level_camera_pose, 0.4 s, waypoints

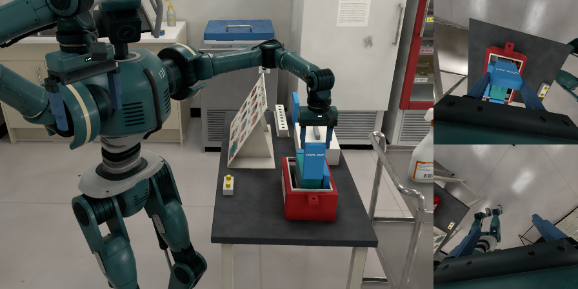R -243 309 736, 0 100 0, -63 0 -78, 110. L 291 613 1172, 1 100 1, -100 1 6, 65. Base. Camera 880, -1 46 89, 100 2 0
R439577434500600500437500422110 L573653543501600501400501506065 B500500500

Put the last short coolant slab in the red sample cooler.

L573670543500600500400500506058
